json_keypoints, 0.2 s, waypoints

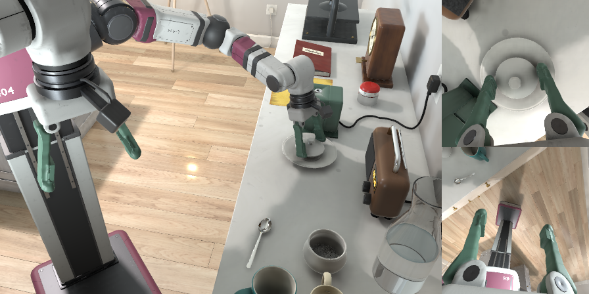R 529 10 392, 0 0 -100, 0 -100 0, 100. L 358 607 41, 32 9 -94, 26 -97 0, 77. Camera 960 -63 753, -65 41 -64, 54 84 0
{"right": {"points": [529.3, 9.7, 511.6, 529.4, 69.7, 391.6, 529.3, -50.3, 391.6]}, "left": {"points": [319.2, 596.1, 153.9, 370.4, 559.9, 40.8, 345.5, 653.3, 40.9]}}

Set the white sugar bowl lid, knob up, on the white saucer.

{"right": {"points": [529.2, 9.1, 511.7, 529.2, 69.1, 391.7, 529.2, -50.9, 391.7]}, "left": {"points": [318.1, 596.2, 143.2, 368.6, 563.1, 30.0, 345.2, 650.7, 30.2]}}
